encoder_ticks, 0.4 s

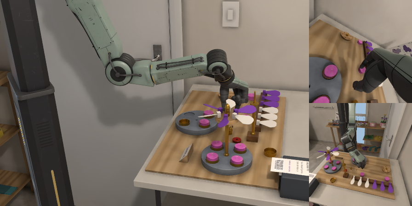R joints 34 14 86 28 -78 -56, 581 -219 924, -1 -4 -100, 94 35 -2, 33, tips 19 20 149, 19 93 150, 8 53 89, -13 48 79. Torso joints 801. Base. Camera -269 -1365 1622, 38 83 -42, 90 -44 -6
2440,2210,3032,2369,1157,1414,33,19,20,149,19,93,150,8,53,89,-13,48,79,801,0,0,2048

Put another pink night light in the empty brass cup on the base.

2412,2312,2863,2379,1218,1414,33,19,21,149,19,92,150,8,53,89,-13,49,79,801,0,0,2048
